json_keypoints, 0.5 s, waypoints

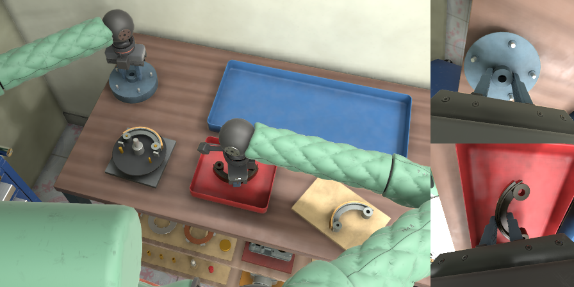R 538 -163 43, -1 0 -100, 99 17 -1, 21. L 854 204 47, 0 0 -100, 0 -100 0, 39. Camera -19 -217 1149, 51 10 -85, 14 -99 -3
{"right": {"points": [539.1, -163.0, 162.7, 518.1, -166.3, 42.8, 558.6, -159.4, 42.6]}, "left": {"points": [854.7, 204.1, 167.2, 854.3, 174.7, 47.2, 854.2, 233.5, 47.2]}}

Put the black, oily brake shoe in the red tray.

{"right": {"points": [537.3, -162.2, 140.9, 508.9, -167.5, 21.0, 565.4, -157.9, 20.8]}, "left": {"points": [854.7, 204.2, 166.6, 854.4, 194.0, 46.6, 854.4, 214.5, 46.7]}}
